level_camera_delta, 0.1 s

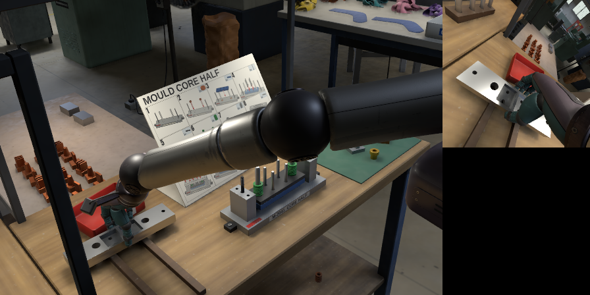R -265 666 782, 0 100 0, -66 0 75, 51, tips 17 12 125, 21 78 125, 4 78 125, -12 78 121, -27 72 109. Base. Camera 702, -3 50 86, 100 6 0

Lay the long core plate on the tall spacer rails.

R510448505500500500485t502545486i500473493m500484496r501495499l500500500 B500500500
